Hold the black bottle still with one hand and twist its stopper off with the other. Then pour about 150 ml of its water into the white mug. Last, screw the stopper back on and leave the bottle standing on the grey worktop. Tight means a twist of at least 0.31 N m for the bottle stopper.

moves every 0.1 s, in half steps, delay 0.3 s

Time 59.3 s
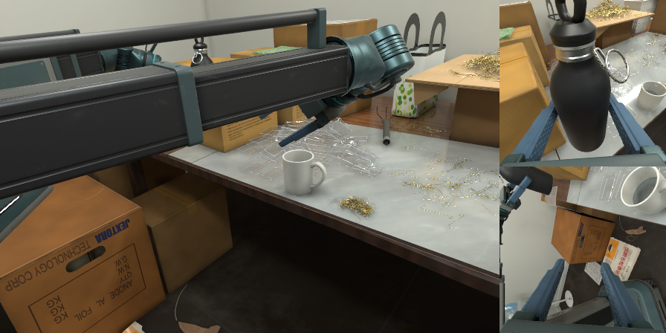C526 R505556407435557550552582475056e525520361 L466545491587540529532500405068e404520449

hold
hold
hold
R497504499e498508501 L498502496e498508501
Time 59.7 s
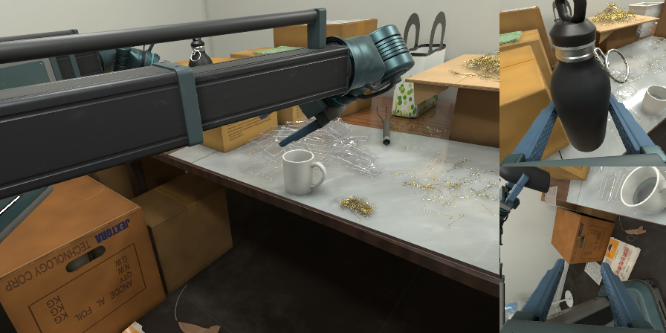C526 R505556407435557550552582476056e525520361 L465544492587539531533500406068e404520449

R497514499e498518501 L498512496e498518501
R499526498e499530498 L499524498e498530501
R498536496e497538499 L497534499e499538503
R498548496e496542500 L496544497e501542502
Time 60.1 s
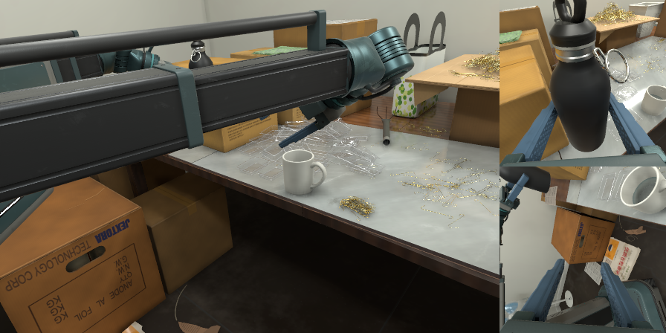C526 R505557407434557550552582476056e525521361 L465546492587539531533500406068e404521448

R499556498e495544503 L498552496e504544503
R499552498e495544503 L499552498e504544503
R499546498e498544501 L497546499e501544502
R496546497e497544499 L496544497e499544503
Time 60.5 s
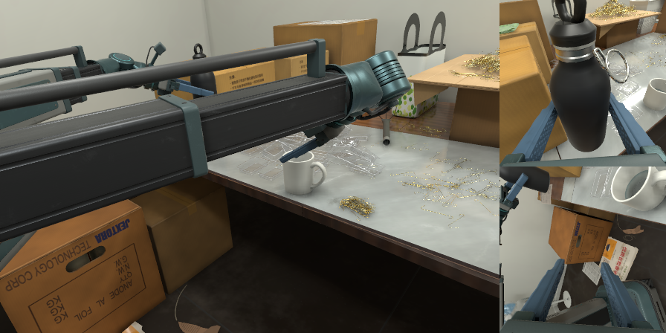C526 R505567407435558549553581475056e525531361 L465556492587540530533500406068e404531449

R496546497e497544499 L498542496e500544500
R499546498e498544501 L499542498e501544502
R499546498e498544501 L499544498e501544502
R499548498e498544501 L497546499e501544502
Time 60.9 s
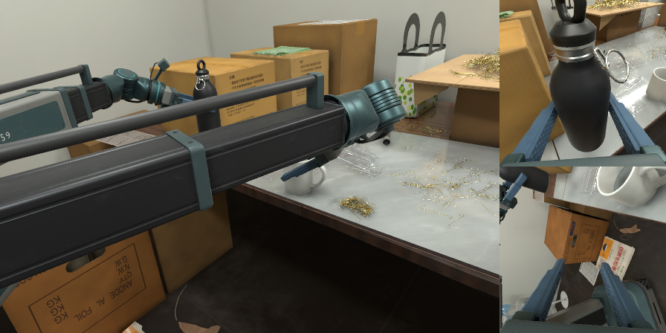C526 R505576407435558549553581475056e525538361 L465565492586540530533500406068e404538449

R499548498e498544501 L496546497e499544503
R499546498e498544501 L496542497e498544501
R497544499e497544499 L499542498e500544500
R496546497e497544499 L499544498e501544502
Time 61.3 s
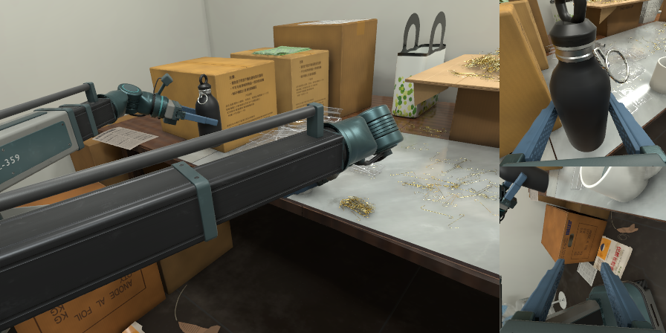C526 R505588407435558549553581475056e525551361 L465576492586540530533500406068e404551449

R498542496e499544498 L499540498e498544501
R499534498e503544496 L498530496e496544500
R499522498e502530499 L497518499e497530499
L497506499
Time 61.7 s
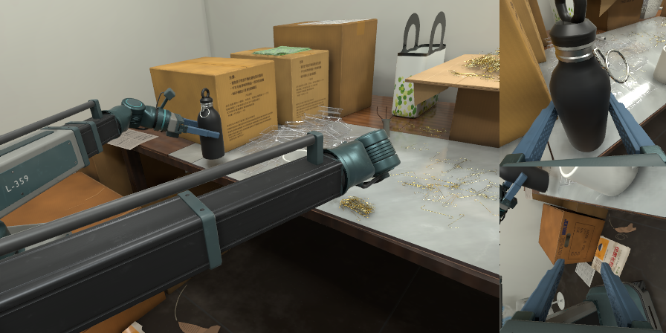C526 R505597407435558549553581475056e525561361 L465586492587540530533500406068e404561449

hold
L498494496
hold
hold
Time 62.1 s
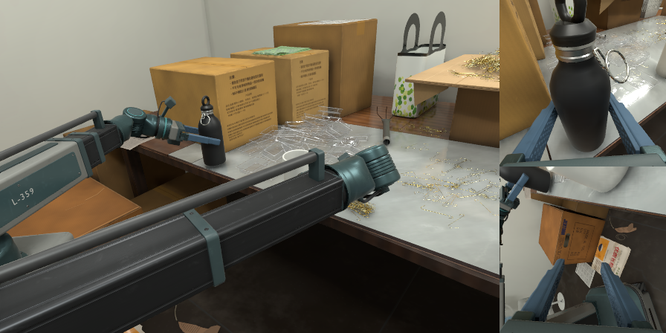C526 R505600407434557550552582476056e525564361 L465589492587539531533500406068e404564449

hold
R499498498
R499500498 L499498498
R499502498
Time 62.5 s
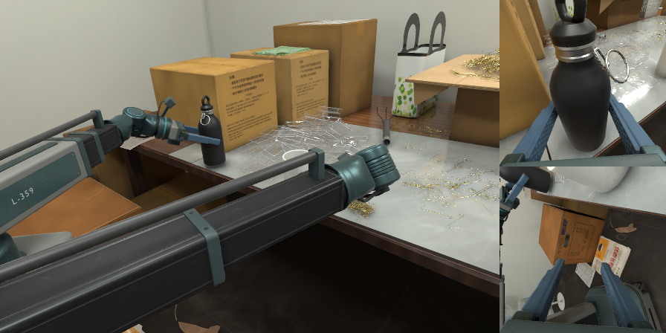C526 R505600407435557550552582475056e525564361 L465589492587539531533500406068e404564448

R499502498 L499500498
R497502499 L497502499
R497504499 L497504499
R499506498 L499502498
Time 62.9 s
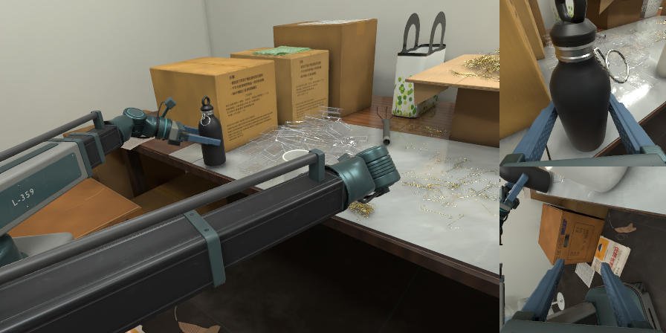C526 R505601407435557550552582475056e525565361 L465589492587538531533500406068e404565449

R499506498 L498504496
R499506498 L498504496
R499496498e500498500 L499496498e500498500
hold
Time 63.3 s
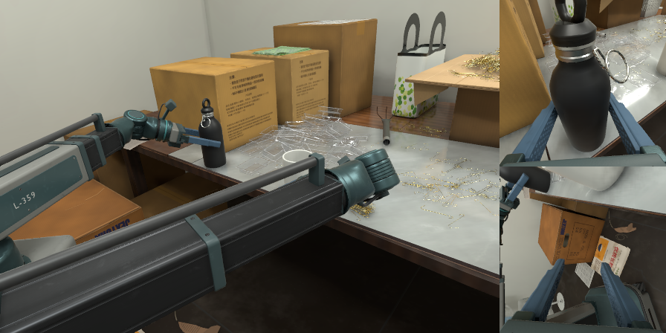C526 R505603407435557550552582476056e525566361 L465591492587538531533500406068e404566449

hold
hold
hold
hold
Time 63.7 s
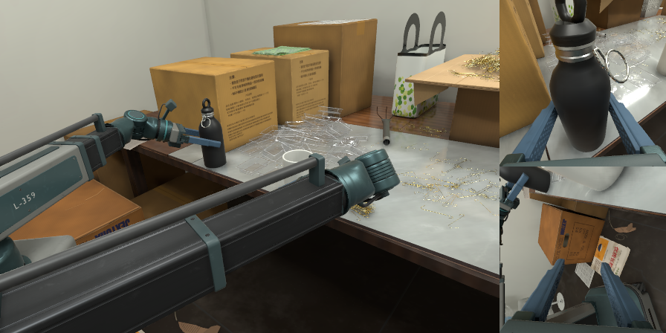C526 R505603407435557550552582476056e525567361 L465591492587538531533500406068e404567449

L499496498500500500500
hold
hold
L499496498500500500512
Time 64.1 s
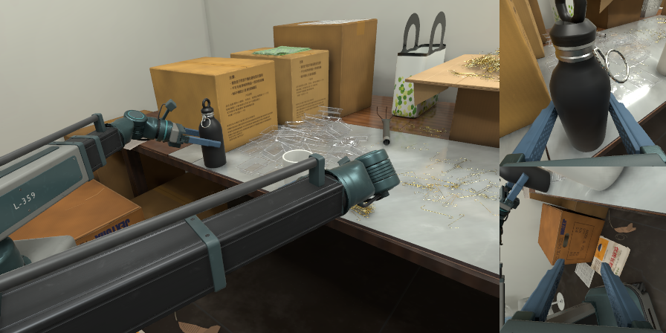C526 R505603407435557550552582476056e525567361 L465591492587538531533500406068e404567449

hold
hold
hold
hold
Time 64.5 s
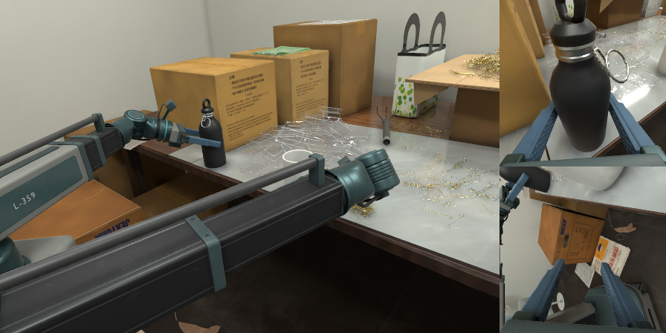C526 R505603407435557550552582476056e525567361 L465591492587538531533499406068e404567449

hold
L496494497
L488496494
L475496490
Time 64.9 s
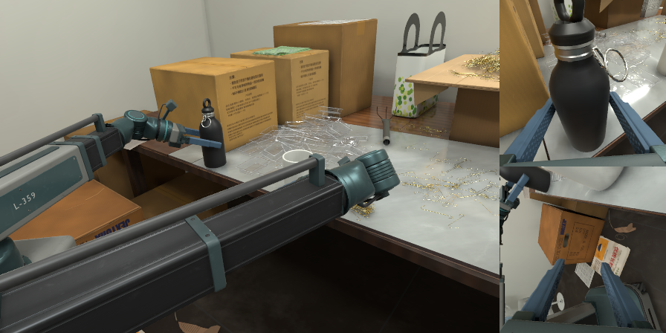C526 R505603407434557550552582476056e525567361 L465591492587538531533500406080e404567449

L456496483
L439496478
L428496474
L428496474
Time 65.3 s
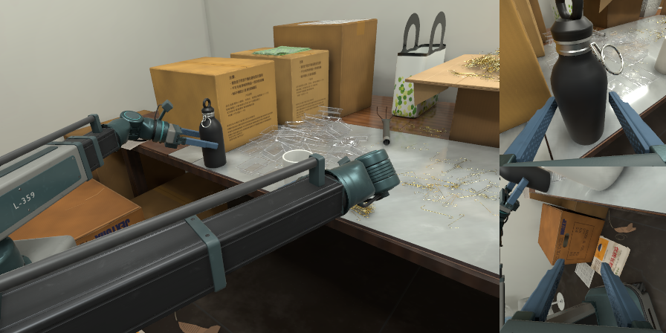C526 R505603407434557550552582476056e525567361 L460591490587538531533500406080e400567447

L444496480
L464496486
L483498493
hold
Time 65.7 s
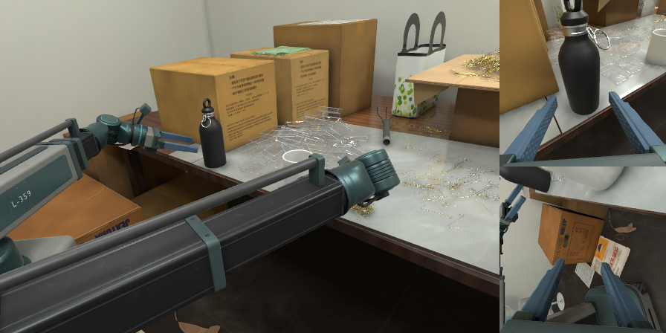C526 R505603407434557550552582476056e525567361 L446591485587538531533500406080e388567441

hold
hold
hold
hold
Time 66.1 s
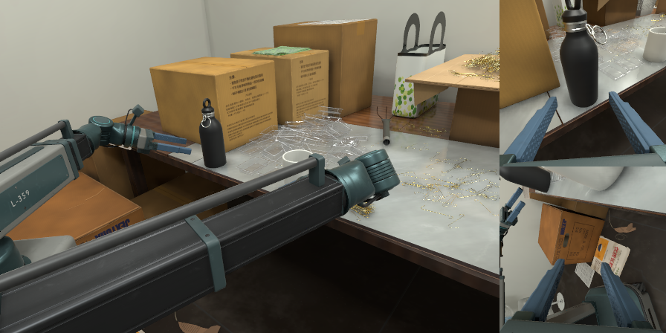C526 R505603407435557550552582476056e525567361 L444591484587538531533500406080e387567440

hold
L500496500
hold
hold
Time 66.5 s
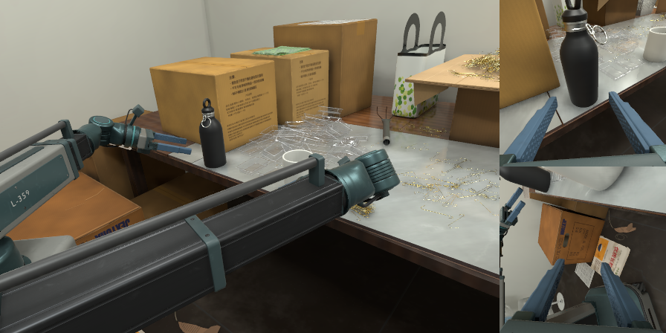C526 R505603407435557550552582476056e525567361 L444591485587538531533500406080e387567440

hold
hold
hold
hold
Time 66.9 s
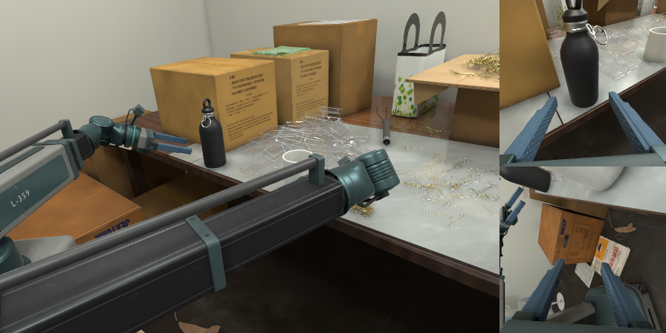C526 R505603407435557550552582476056e525567361 L444591485587538531533500406080e387567441

hold
hold
hold
hold
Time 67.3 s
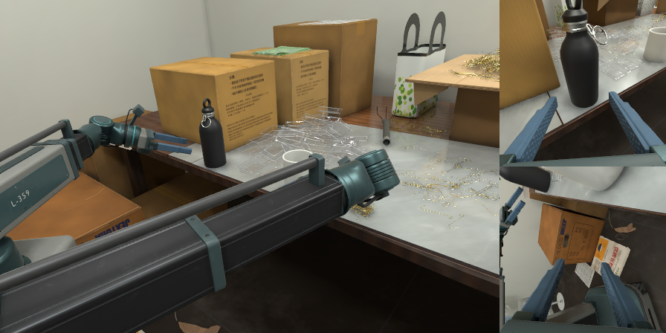C526 R505603407435557550552582476056e525567361 L444591485587538531533500406080e387567441

hold
hold
hold
hold
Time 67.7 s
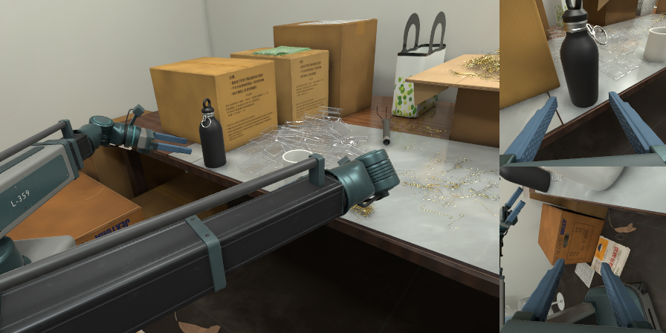C526 R505603407435557550552582476056e525567361 L444591485587538531533500406080e387567441

hold
hold
hold
hold
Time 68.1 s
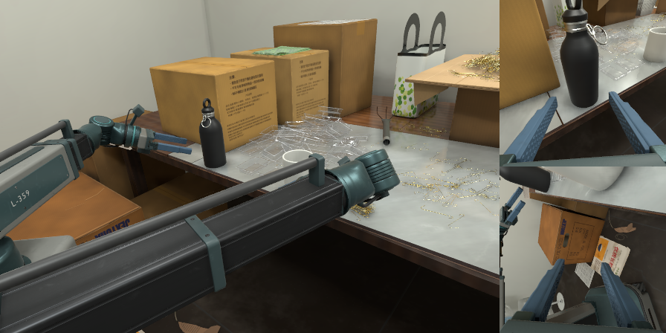C526 R505603407435557550552582476056e525567361 L444591485587538531533500406080e387567441

done
